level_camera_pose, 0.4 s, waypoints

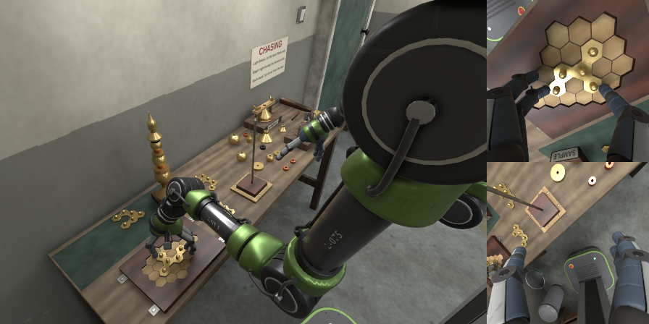R 199 522 710, -24 95 22, 94 17 30, 126, tips 0 -75 146, 12 74 147, -12 74 147. L -194 701 462, 6 100 -5, -98 5 -18, 83, tips 0 57 145, 12 -51 148, -12 -35 147. Base. Camera 736, 1 61 79, 100 -2 0
R550631428476595522594517530126t500500500i500500500m500500500 L452675366506600495402505482083t500500500i500500500m500500500 B500500500

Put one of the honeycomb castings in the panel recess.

L452670366506600495402505483082t500498500i500497499
